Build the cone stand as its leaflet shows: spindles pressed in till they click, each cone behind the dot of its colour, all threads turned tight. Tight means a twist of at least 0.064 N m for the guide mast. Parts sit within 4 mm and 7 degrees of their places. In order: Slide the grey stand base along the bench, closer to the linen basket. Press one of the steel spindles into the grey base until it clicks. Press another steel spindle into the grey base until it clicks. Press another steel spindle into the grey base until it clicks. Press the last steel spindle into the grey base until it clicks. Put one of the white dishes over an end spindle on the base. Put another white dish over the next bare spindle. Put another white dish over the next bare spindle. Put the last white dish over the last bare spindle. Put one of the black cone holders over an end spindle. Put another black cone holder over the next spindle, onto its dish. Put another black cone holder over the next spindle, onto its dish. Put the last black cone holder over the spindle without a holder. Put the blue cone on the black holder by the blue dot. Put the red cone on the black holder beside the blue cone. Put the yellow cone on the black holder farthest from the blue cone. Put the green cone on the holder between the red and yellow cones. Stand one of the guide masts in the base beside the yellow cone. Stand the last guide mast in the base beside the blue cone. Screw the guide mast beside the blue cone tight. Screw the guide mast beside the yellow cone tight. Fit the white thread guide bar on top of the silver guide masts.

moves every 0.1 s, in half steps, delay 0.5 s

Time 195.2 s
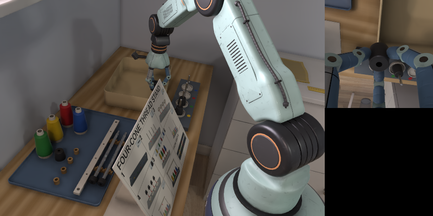C538 R508646484500600499557501582028t500478646i520511646m481511646e537536417

R583492558500516498500
R572500548502514498500
R548514532
R527524517502504500500
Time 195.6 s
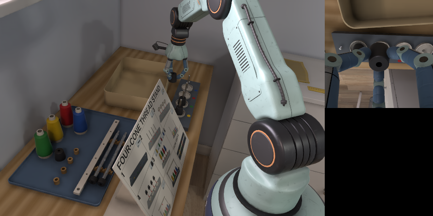C538 R527643500500600499568501573028t500478646i519511646m481511646e547540425

R512518508
R502506502
hold
hold
